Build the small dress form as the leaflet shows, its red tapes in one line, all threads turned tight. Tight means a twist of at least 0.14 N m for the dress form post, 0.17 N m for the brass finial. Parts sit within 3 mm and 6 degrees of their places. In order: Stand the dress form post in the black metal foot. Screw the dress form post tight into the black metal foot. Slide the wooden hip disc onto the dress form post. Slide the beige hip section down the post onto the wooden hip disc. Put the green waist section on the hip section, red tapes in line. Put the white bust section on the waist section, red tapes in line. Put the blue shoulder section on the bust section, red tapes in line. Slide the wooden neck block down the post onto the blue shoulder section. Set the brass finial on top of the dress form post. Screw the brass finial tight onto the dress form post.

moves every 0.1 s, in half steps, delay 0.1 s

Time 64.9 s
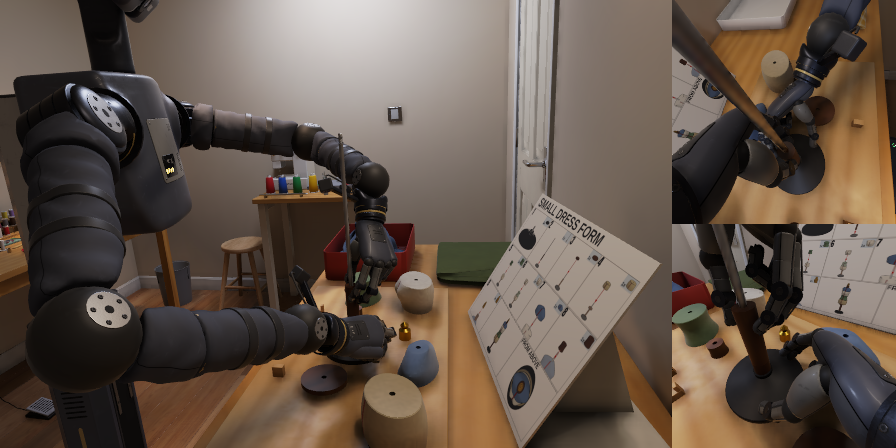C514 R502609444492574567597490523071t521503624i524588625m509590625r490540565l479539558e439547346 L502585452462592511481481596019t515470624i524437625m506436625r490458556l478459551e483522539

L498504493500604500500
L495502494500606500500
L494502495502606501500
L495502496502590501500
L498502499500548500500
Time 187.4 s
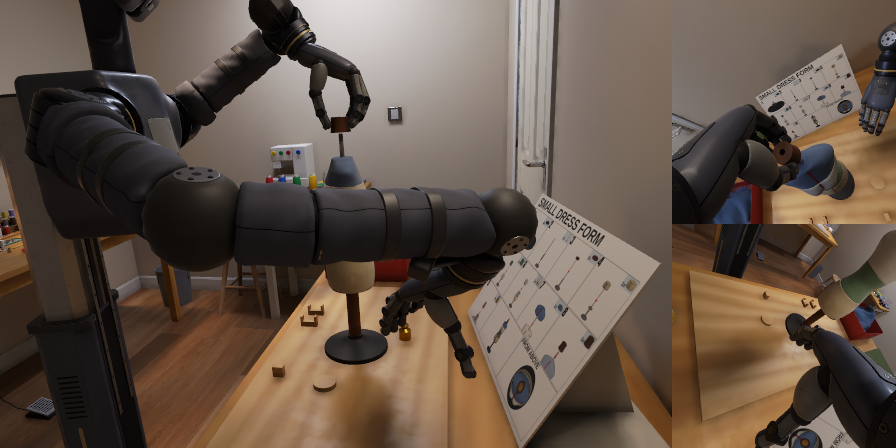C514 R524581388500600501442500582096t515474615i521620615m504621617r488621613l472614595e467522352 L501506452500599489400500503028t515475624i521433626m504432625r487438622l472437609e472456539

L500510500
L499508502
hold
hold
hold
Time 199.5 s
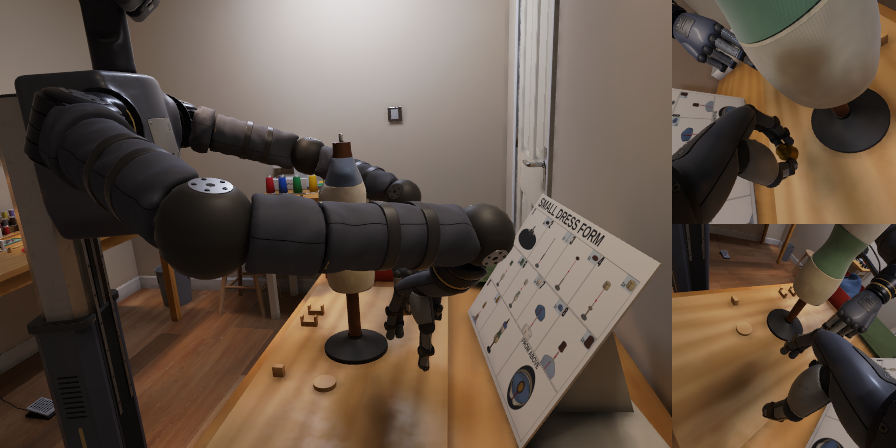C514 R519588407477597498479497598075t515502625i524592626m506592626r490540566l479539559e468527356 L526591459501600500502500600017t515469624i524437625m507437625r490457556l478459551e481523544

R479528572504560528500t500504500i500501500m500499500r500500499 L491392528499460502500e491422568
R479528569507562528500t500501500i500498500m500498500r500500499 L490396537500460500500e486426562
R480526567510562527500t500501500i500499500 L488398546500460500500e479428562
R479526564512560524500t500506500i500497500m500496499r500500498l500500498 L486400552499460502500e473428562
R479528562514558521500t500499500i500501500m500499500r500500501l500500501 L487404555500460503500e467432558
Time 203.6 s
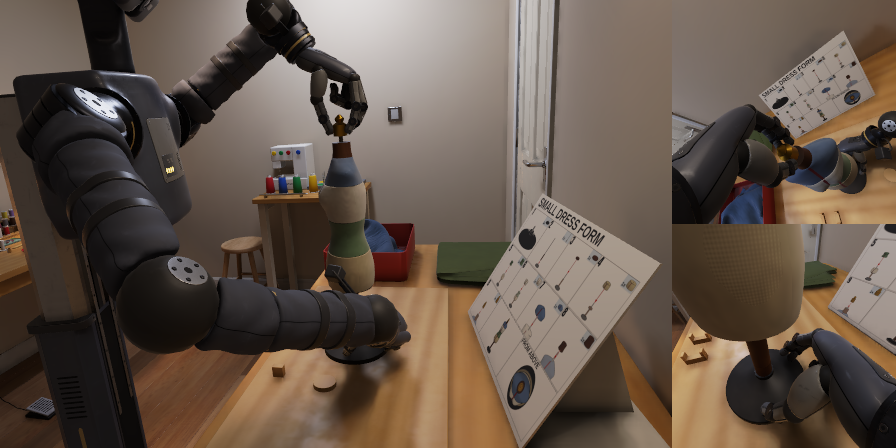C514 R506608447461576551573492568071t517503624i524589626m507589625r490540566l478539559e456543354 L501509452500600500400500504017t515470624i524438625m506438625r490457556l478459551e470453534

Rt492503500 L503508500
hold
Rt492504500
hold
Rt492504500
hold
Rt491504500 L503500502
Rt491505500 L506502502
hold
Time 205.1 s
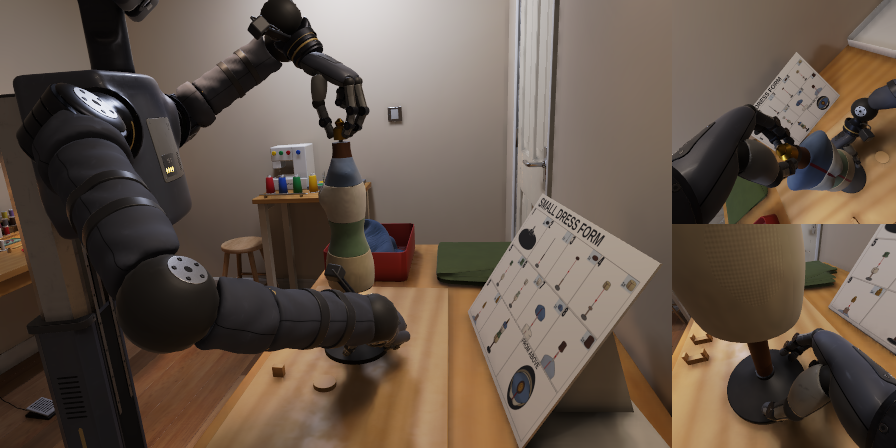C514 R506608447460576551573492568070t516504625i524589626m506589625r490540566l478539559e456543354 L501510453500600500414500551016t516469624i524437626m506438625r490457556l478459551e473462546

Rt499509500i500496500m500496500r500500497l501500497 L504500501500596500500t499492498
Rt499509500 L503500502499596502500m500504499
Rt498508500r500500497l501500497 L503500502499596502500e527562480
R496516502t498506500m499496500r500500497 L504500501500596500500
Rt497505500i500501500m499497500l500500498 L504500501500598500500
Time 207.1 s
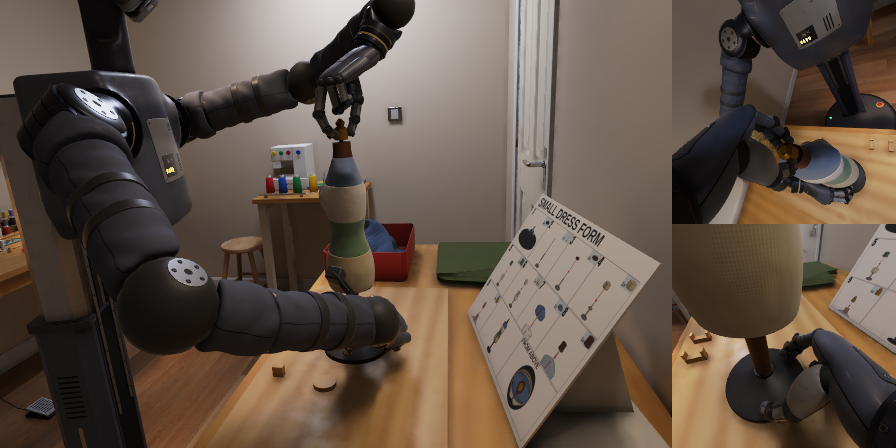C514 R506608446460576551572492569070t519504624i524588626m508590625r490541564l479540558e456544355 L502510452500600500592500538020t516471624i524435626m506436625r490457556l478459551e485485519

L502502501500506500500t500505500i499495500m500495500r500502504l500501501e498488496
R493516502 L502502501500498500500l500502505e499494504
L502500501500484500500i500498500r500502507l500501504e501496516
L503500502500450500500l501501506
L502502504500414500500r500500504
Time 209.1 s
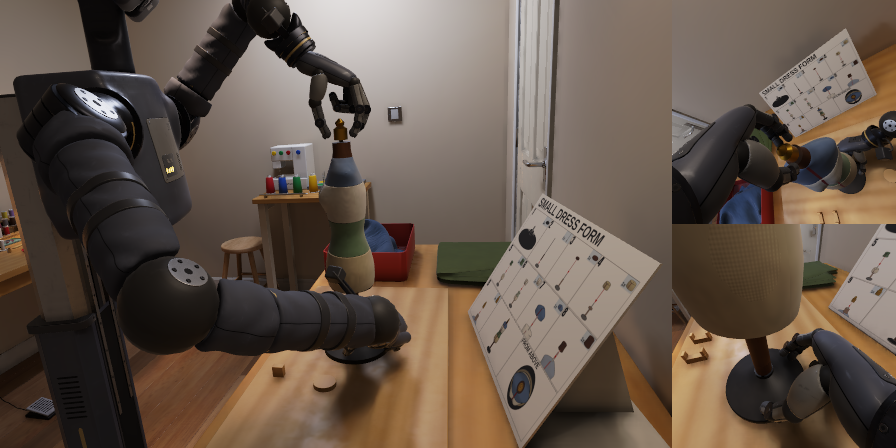C514 R506608447460576551572491569070t519504624i524588626m508590625r490541565l479540558e456544355 L501509452500600500402500481031t515476624i524430626m506430625r490459566l478461559e457438520

L504502498500392500500e551556421
L504504498499392502500e567580433
L503504500499392504500e558582439
L502504501499398504500e524550438
L500502500500438503500
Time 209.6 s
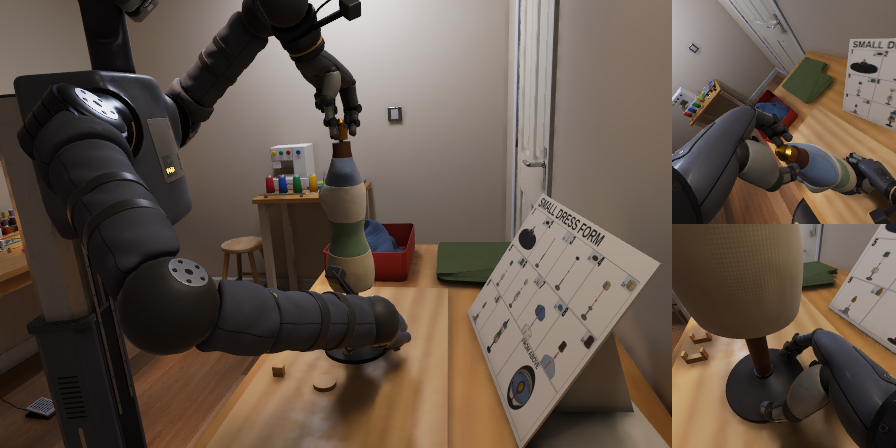C514 R506608447460576551572492569070t519503624i524588626m508589624r490541565l479540558e456544355 L502510452500600500465500406031t515476624i524430626m506430625r490459566l479461559e469454502

L500500500500480500500
hold
hold
hold
R494518501
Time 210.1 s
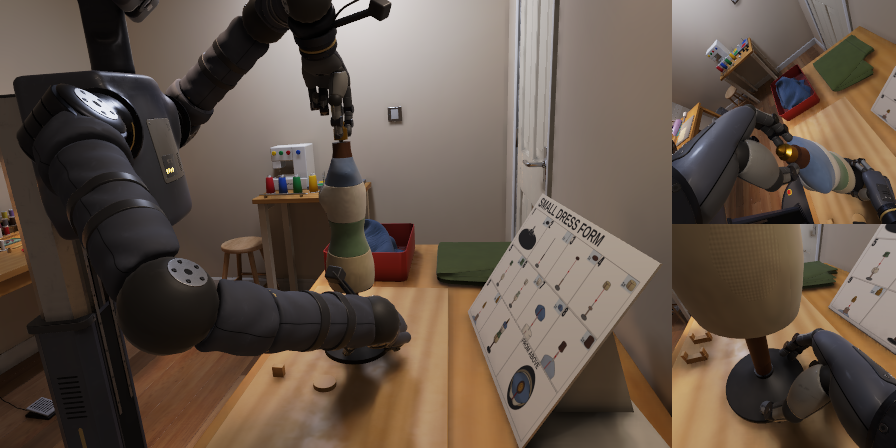C514 R506608447460576551572492569070t519504624i524588626m508589624r490541565l479540558e456544355 L502509452501600500483500402031t515476624i524430626m506430625r490459566l479461559e469454500

Lt500492500i500507500m500505500
Lt500491500
Lt500496500i500507499m500505500
L503502500t500497500i500505499m500505500
Lt500499500i499502500m500501500
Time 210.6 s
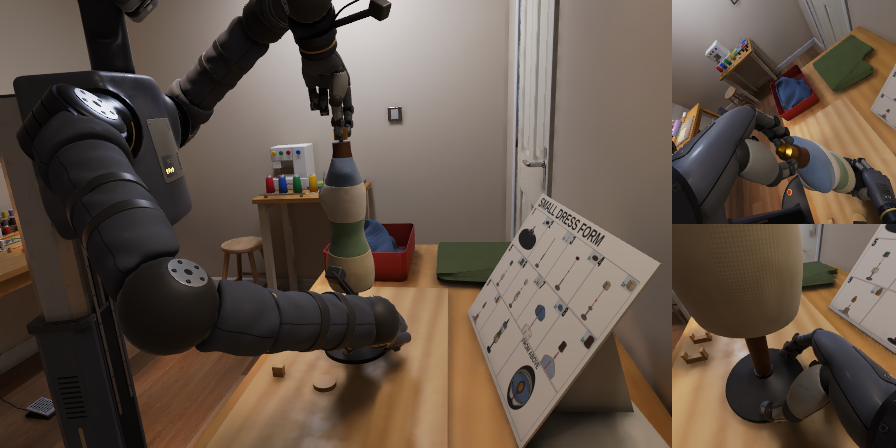C514 R506608447460576551572491569070t519504624i524588626m508589624r490541565l479540558e456544355 L501510452501600500482500402018t515470625i524437625m506436626r490459566l479461559e469454500

Lt500494499i499503500m500502499r500500499l500500499
Lt501490497i499505499m500504498r500500497l501500497
Lt501489497i499506498m500505498
L502502501502522501500t501489497i499508498m500507498r500500497l501499497e506502515
L503502502502564501500r500500497
L502502504499594502500t500489497m500506498l500500498
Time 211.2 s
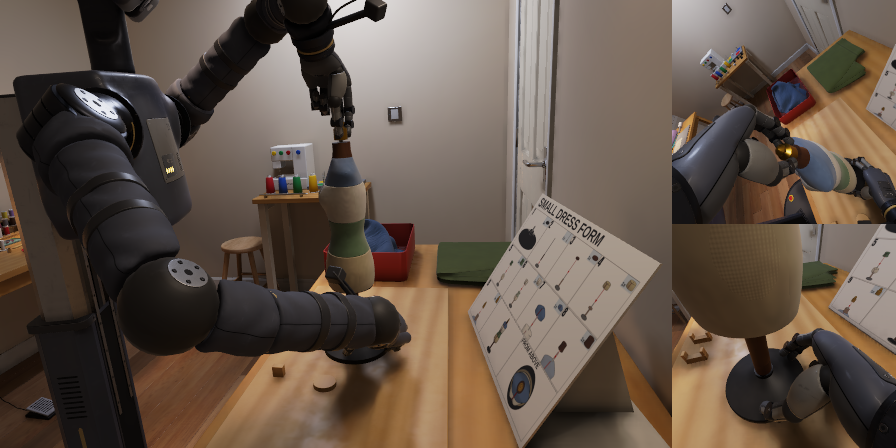C514 R506608446460576551572491569070t519504624i524588626m508590624r490541565l479540558e456544355 L502510452500600500461500408016t516468624i524438626m506436625r490459561l479460556e470454504

L500502503497602500500r500500497l500500498
L500502503500602500500
L502502504500602500500r500499497l500499498e506504592
L503502502500602500500
L502502504500602500500
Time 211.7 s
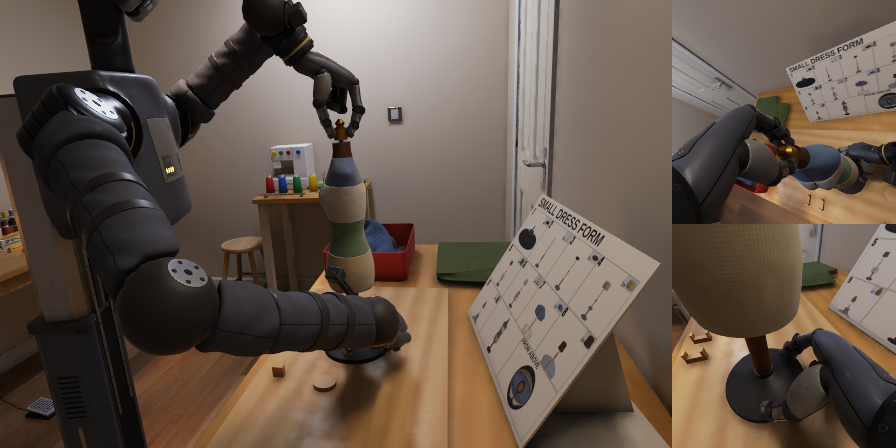C514 R506608446460576551572491569070t519504624i524588626m508590624r490541565l479540558e456544355 L501510452500600500402500482016t516468624i524438626m506437625r490459558l479460553e472454528

L502502504499602502500r499499499l500499498e511546598
L505502504499602502500
L505502504500600500500
L505504504500598500500r500499499
L505504504500598503500
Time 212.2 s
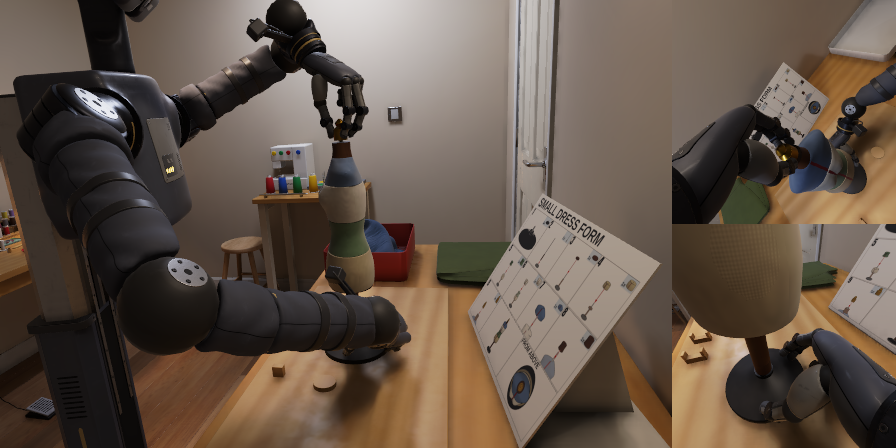C514 R506608447460576551572491569070t519504624i524588626m508590624r490541565l479540558e456544355 L501510452501600500423501564016t516468624i524438626m506436625r490458557l478459551e475466547

L506502502500596503500
L506502502499594502500e529584492
L506504502500598503500
L508504503500602503500
L507504500500602503500e525530434
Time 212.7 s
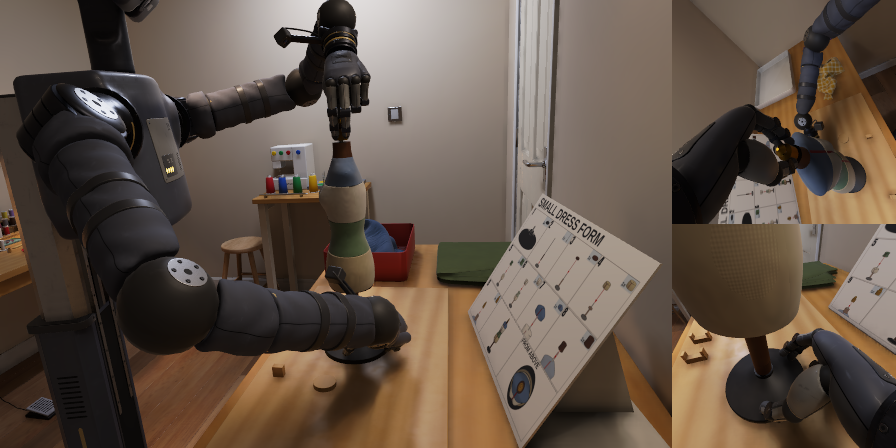C514 R506608447460576551572491569070t519504624i524588626m508590624r490541565l479540558e456544355 L501510453501600500515500599016t516468624i524438626m506436625r490457556l478459551e483489545

L507502500502602501500
L507502500502604501500e517500403
L506504499502604501500e507478403
L506504499502602501500e497454403
L506502499502586501500e489446417
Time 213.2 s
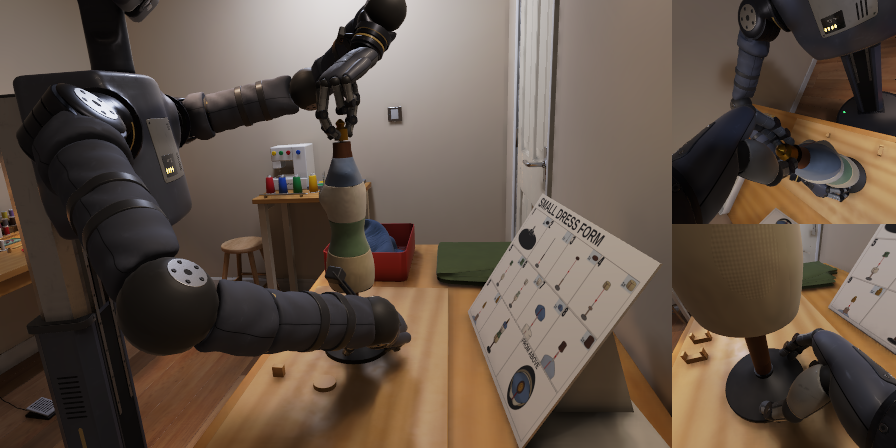C514 R506608447460576551572491569070t520504624i524588626m508590624r490541565l479540558e456544355 L502510453500600499586500551016t516468624i524438626m506436625r490457556l478459551e486489527

L504502498502548501500
L504502501
hold
hold
L504502498501504498500t499493498i499505499m500503499e497492498
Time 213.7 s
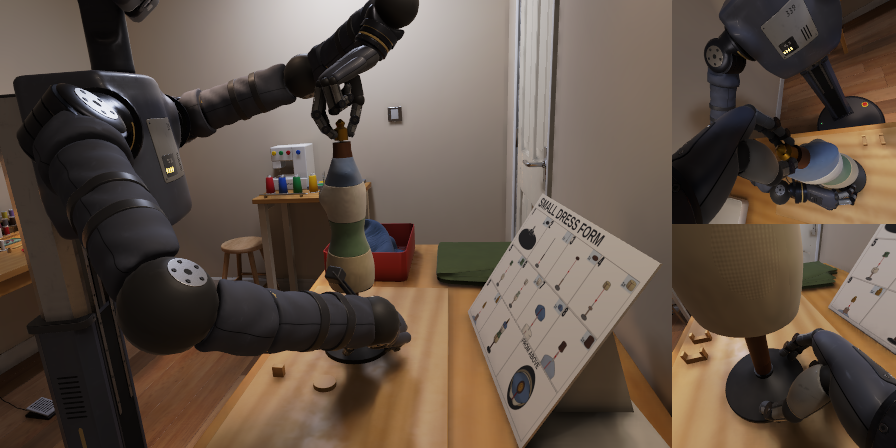C514 R506608447461576551572491568070t520504624i524588626m508590624r490541565l479540558e456544355 L502510453500600500597500523016t516468624i524438626m506436625r490457556l478459551e485483515

L503502500500506500500t500498500i500501500m500501500e498484493
L504502501500506500500t500501500i500499500m500499500
L504502501500508500500t500502500i500498500m500498500
L504502501500508500500t500503500i500497500m500496500
Lt500505500i500494500m500495500r500500501l500500501
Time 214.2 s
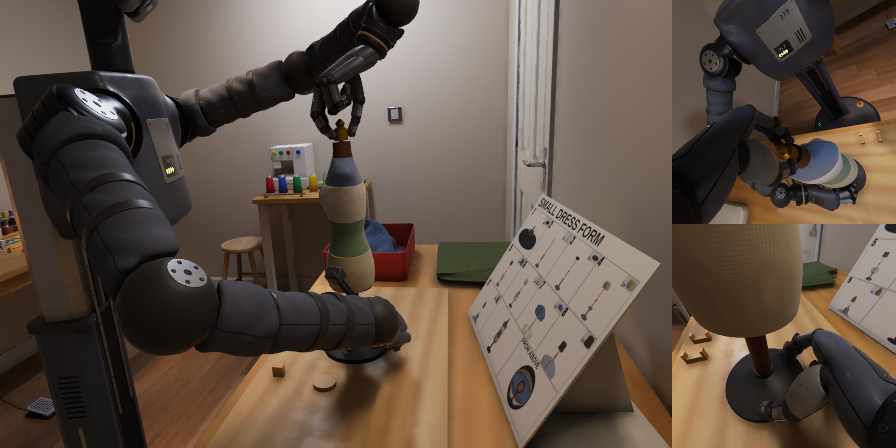C514 R506608447461576551572491568070t520504624i524588626m508590624r490541565l479540558e456544355 L502510453500600499599500517020t516470625i525436626m506434626r490457556l478459551e484481514

L503502500500494500500t499505500i499493499m500495500r500500503l500501503
L503502500500478500500i499496499m500498500r500501503l501503504e502496521
L503500502500444500500t499502500r500502506l501502505
L502500504500410500500i500501500r500501504l500501503e497492598
L501500506499396502500r500500504l500500502
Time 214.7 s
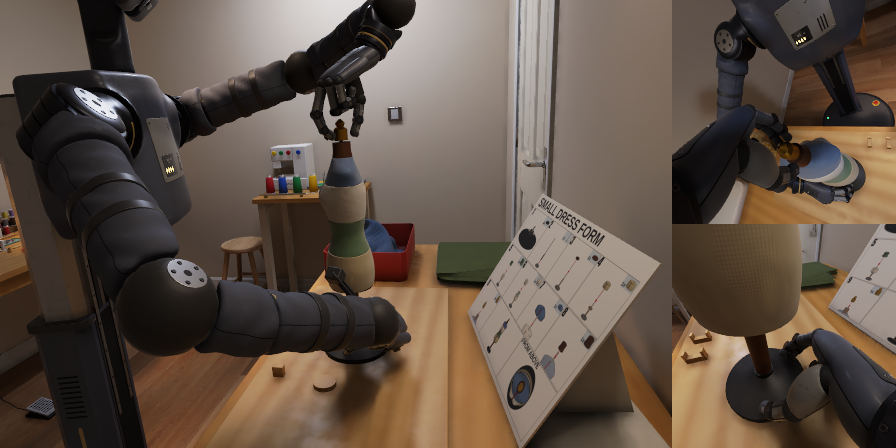C514 R506608447460576552572491569070t520504624i524588626m508590624r490541565l479540558e456544355 L502510452501600500584499554031t515476625i524430625m506430626r490459562l478461556e484480526

L501500506499394502500r500500502l500500502e476476609
L500500503497392500500r500500502
L500500500498392499500r500500502l501500502e457448585
L500500500498396499500l501500502
L500500500497402500500r500501501e442414534
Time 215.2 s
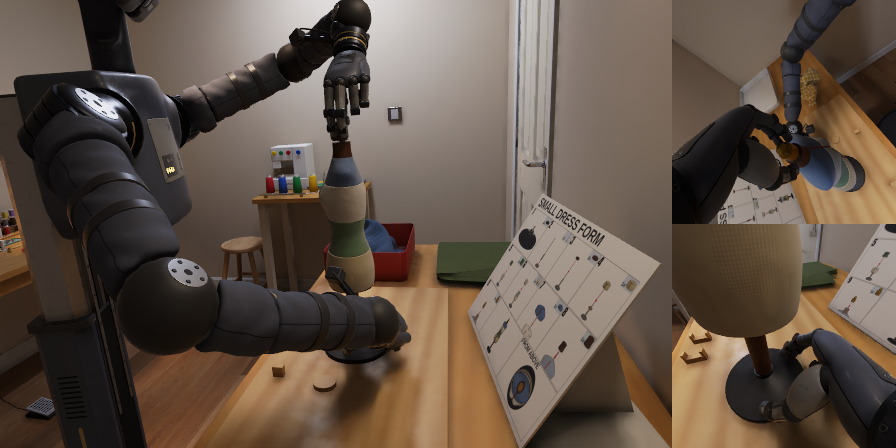C514 R506608447461576551572491568070t520504624i524588626m508589624r490541565l479540558e456544355 L502510453501600501499499600031t515476625i524430626m506430626r490459565l479461559e475468550

L498500499497406500500
L501500498500408500500
L501500498500408500500e425388447
L501500498500408500500
L501500498500406500500
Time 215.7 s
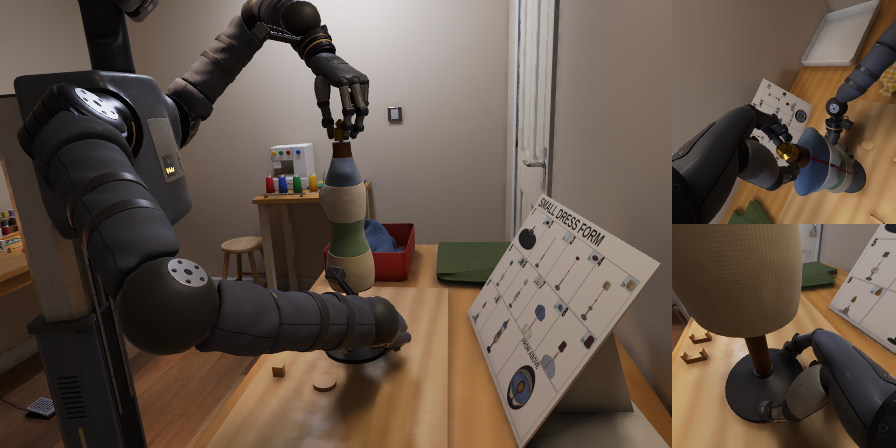C514 R506608447461576551572491568070t520504624i524588626m508589624r490541565l479540558e456544355 L501510453500600500423500563031t515476625i524430626m506430626r490460566l479461560e455439541

L501502498500400500500e452446407
R494518501 L504502498500394500500e495486419
L505500496498392499500e528514426
L505500496500394500500e542530427
L504502498499394502500e555548429
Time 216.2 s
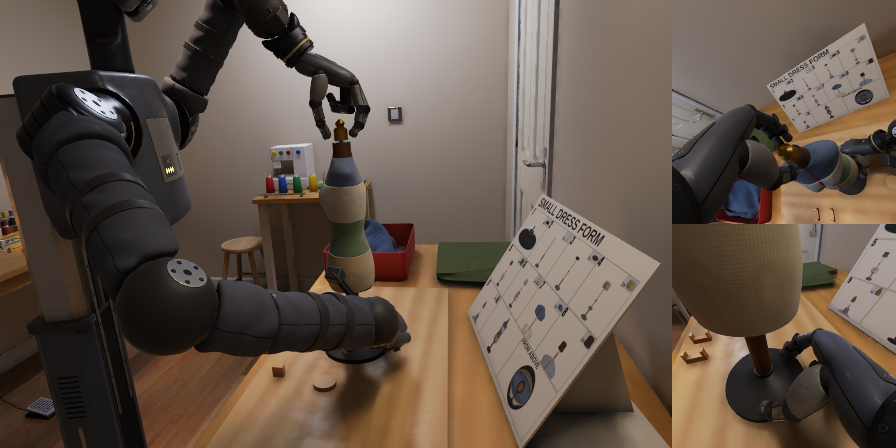C514 R506608447460576551572491569070t520504624i524588626m508590624r490541565l479540558e456544355 L501510452501600500402501480031t515476625i524430626m506430626r490460566l479461560e452434523

L502504497499392502500e567566433
L502504497500392503500e573582439
L503504500500392503500e567590443
L502504501499394504500e528556439
L502504501499418504500e493514445
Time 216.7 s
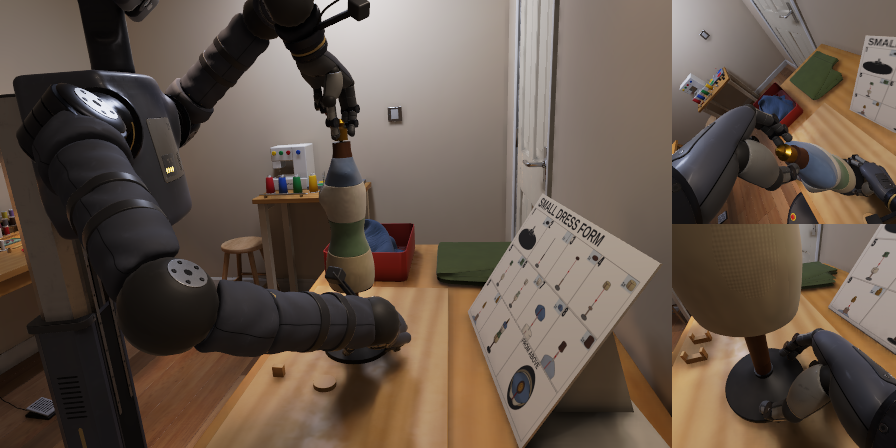C514 R506608447460576551572491569070t520503624i524588626m508589624r490541565l479540558e456544355 L502510452501600500475500403031t515476625i524430626m506430626r490460566l479461560e469453502

L500500500500460503500
hold
hold
hold
hold
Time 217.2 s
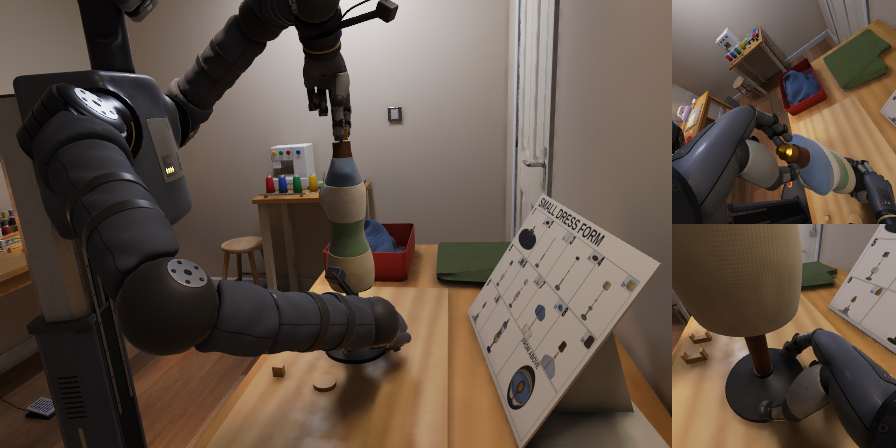C514 R506608447460576551572491569070t520504624i524588626m508590624r490541565l479540558e456544355 L501510452500600500493500400031t515476625i524430626m506430626r490460566l479461560e467454498

Lt500497500i500503500m500503500
Lt500494500i500506500m500506500
Li500506500
Lt500495500i500506500m500506500
Lt500499500i500501500m500501500
Lt500496499i499502499m500502499l500500499
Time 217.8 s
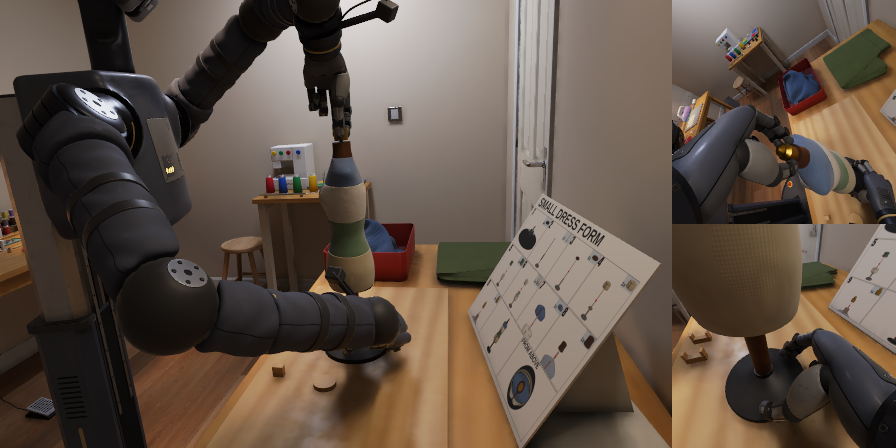C514 R506608447461576551572491569070t520504624i524588626m508590624r490541565l479540558e456544355 L501510452500600500493500400019t515470625i524437626m506436626r490460566l479461560e468454498

Lt501491497i499504498m500504497r500500497l500500498
Lt501489496i499506498m500506497l501500497
L503502500500504500500r500500497
L502502501500536500500t500490497m500506498r500500497l501499497e512504527
L502500501500578500500i499506499r500500497e521504558
L503500502500600500500r500500497l500500498
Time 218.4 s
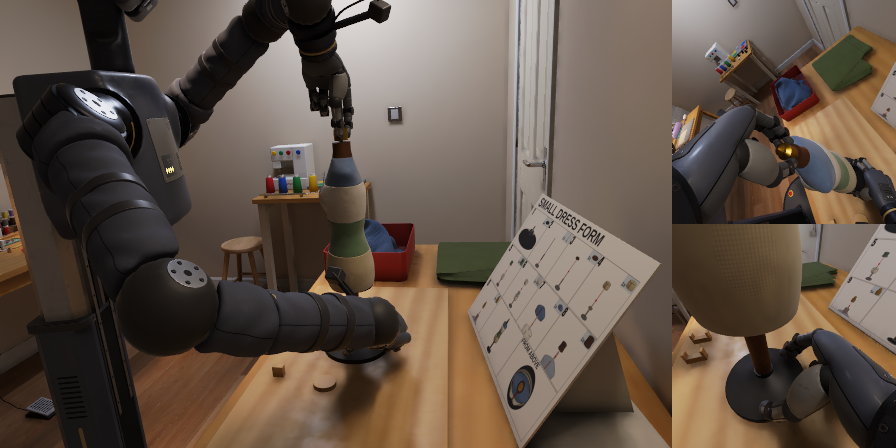C514 R506608446461576552572491569070t520504624i524588626m508590624r490541565l479540558e456544355 L501510452500600500473500404017t516468624i524437625m506436625r490460561l479461556e469454500

L500500503498604499500r500500497l500500498
L500500503500604500500e498484586
L502502501500604500500r500499498l500499498
L502502501499604502500
L502500504500606503500
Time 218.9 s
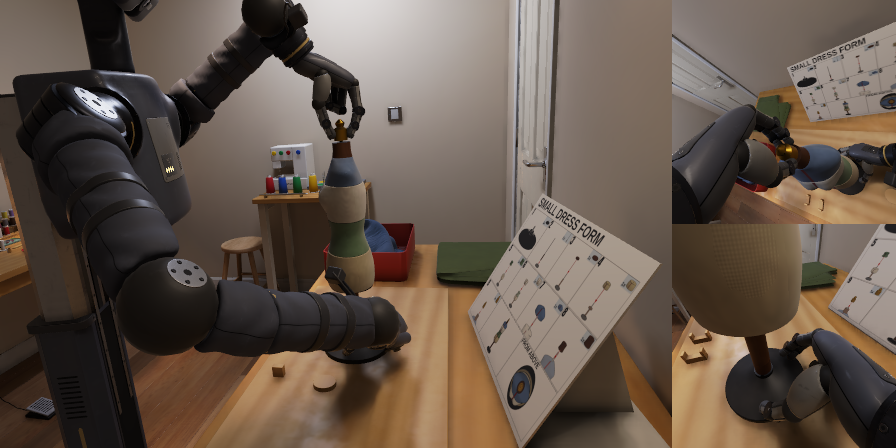C514 R506608447461576552572491568070t520504624i524588626m508590624r490541565l479540558e456544355 L501510452500600500402500481017t515469624i523438626m506437625r490459558l479460552e472454528

L502500504500606500500r499499499l500499499
L503502502500604500500
L503502502500602500500
L503502502499600502500r500499499l500499499e511570558
L505502504500598503500
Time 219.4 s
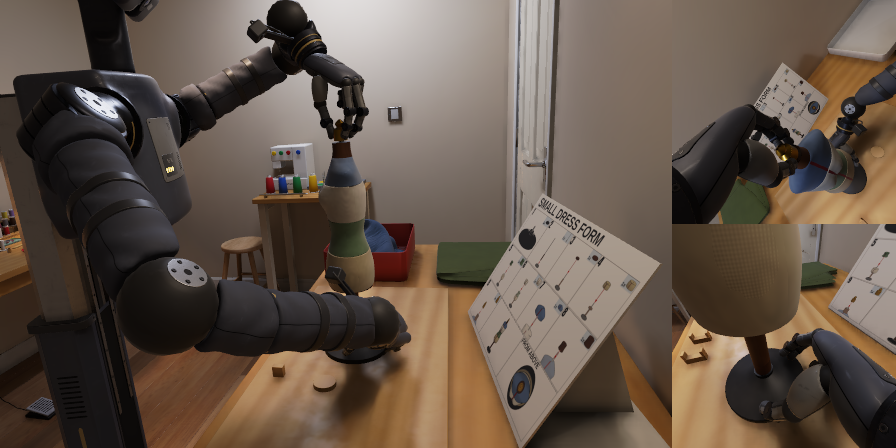C514 R506608447461576551572491568070t520504624i524588626m508589624r490541565l479540558e456544355 L501510453501600500424500565017t515469624i523438626m506437625r490458557l478459551e475467548

L506500502502596501500e523578512
L504502501500596503500e532588484
L506502502500598503500
L506502502500602503500
L504502501502604501500e524526431
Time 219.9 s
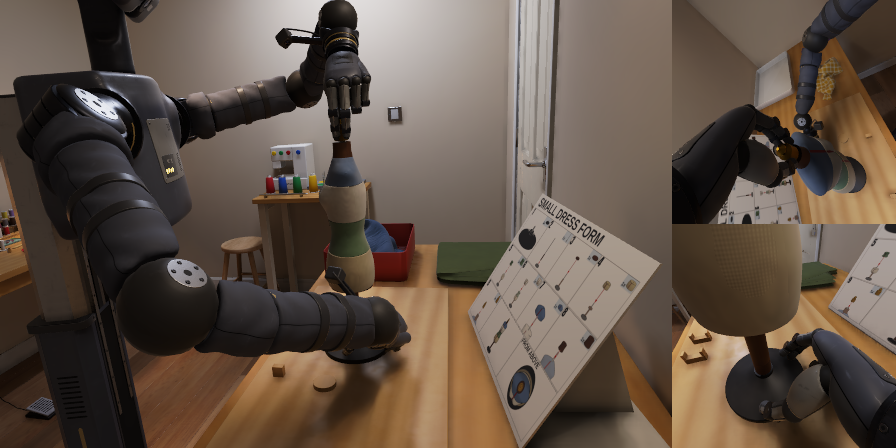C514 R506608447461576551572491568070t520504624i524588626m508590624r490541565l479540558e456544355 L502510453501600500506500600017t516468624i524437626m506437625r490458556l478458551e482488549

L504502501502606501500e521506416
L506502499502608501500
L504502498502606501500e507470400
L504502498502604501500t499491498r500499500e493438405
L503500500502584501500e488438419
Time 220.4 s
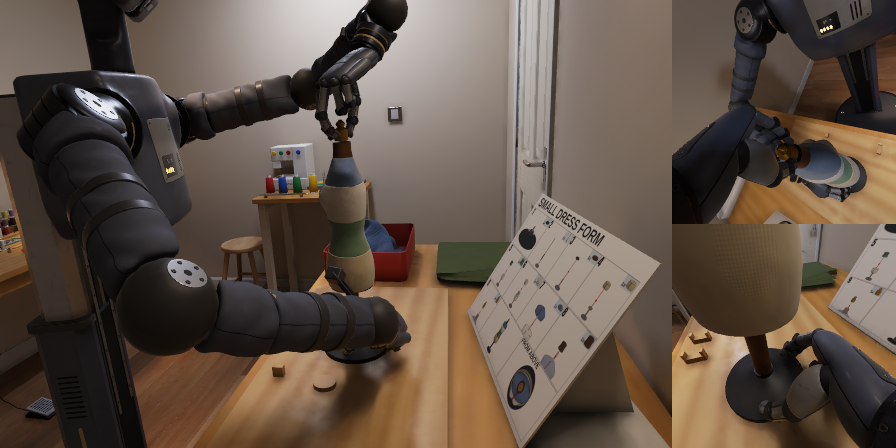C514 R506608447461576552572491568070t520504624i524588626m508590624r490541565l479540558e456544355 L502510453501600499592500540017t516469624i524437626m506437625r490458556l478458551e486485521

L503500500502542501500
hold
hold
hold
L503502500503504500500t499495499i500503499m500503499
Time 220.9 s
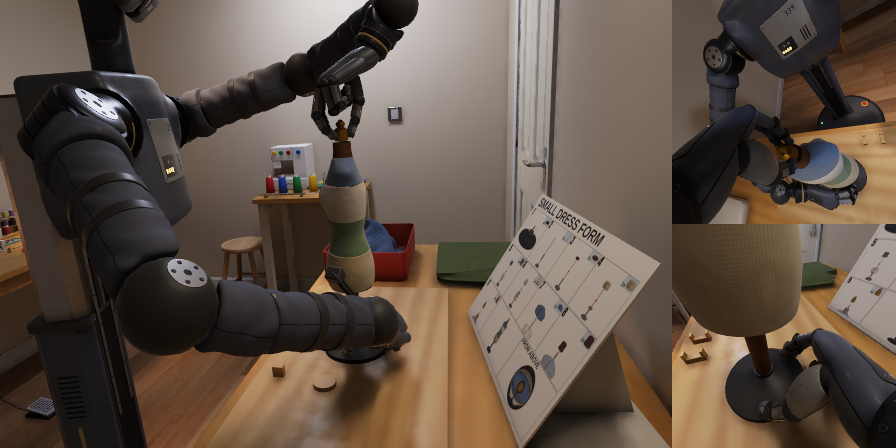C514 R506608447461576552572491568070t520504624i524588626m508590624r490541565l479540558e456544355 L502510453500600499598500522017t515469624i523437626m506437625r490457556l478458551e485482516

L504502501502506501500t500499500i500501500m500501500e497486490
L504500501500506500500t500501500i500498500m500499500e499488492
L504502501500508500500t500502500i500497500m500497500e499496492
L504502501500508500500t500504500i500496500m500496500e499500492
Lt500506500i500494500m500494500r500501502l500501501
